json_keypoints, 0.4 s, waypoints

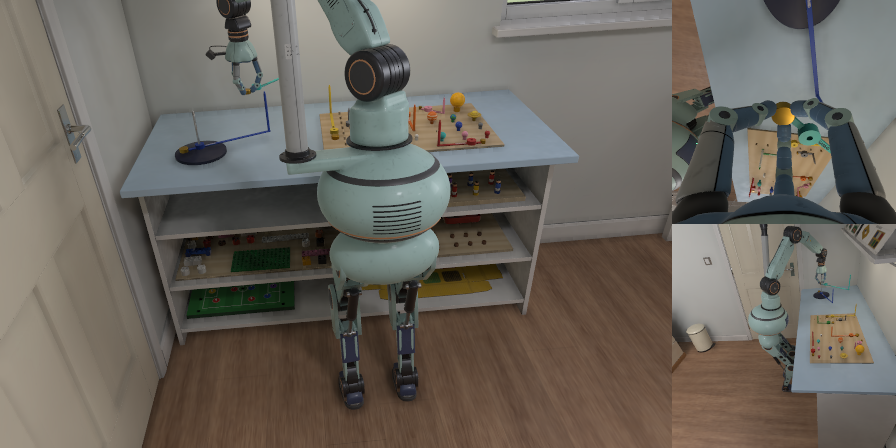R 390 334 994, 0 0 -100, 91 -42 0, 20, tips 0 -18 145, 15 8 146, -16 10 146. Base. Camera -1275 254 1536, 84 -9 -54, -14 -99 -5
{"arm": {"points": [389.9, 334.0, 1113.7, 371.5, 342.4, 993.7, 407.8, 325.4, 993.6], "thumb": [0.0, -18.3, 145.0], "index": [14.6, 8.4, 145.6], "middle": [-16.2, 9.7, 145.7]}, "base": [0.0, 0.0, 0.000]}

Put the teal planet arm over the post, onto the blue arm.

{"arm": {"points": [407.5, 495.5, 1111.8, 391.9, 506.6, 991.7, 424.2, 484.7, 991.8], "thumb": [0.0, 9.3, 128.2], "index": [-20.1, -10.7, 116.7], "middle": [17.8, -11.3, 116.8]}}
